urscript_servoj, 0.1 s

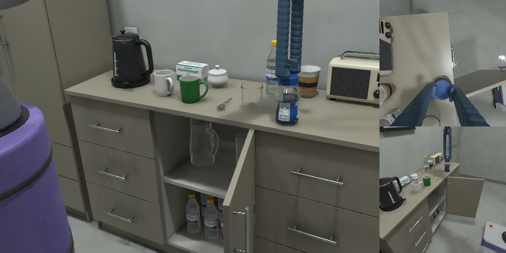R joints 16 62 51 0 67 86, 930 -258 991, 0 0 -100, -98 20 0, 40. Torso joints 283. Camera -307 -663 1386, 76 49 -42, 52 -85 -6
servoj([0.2798, 1.0849, 0.8894, 0.0000, 1.1671, 1.4930])
rq_move(202)
set_torso([0.283])

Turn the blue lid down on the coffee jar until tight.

servoj([0.2810, 1.1054, 0.9056, 0.0029, 1.1296, 1.7436])
set_torso([0.282])
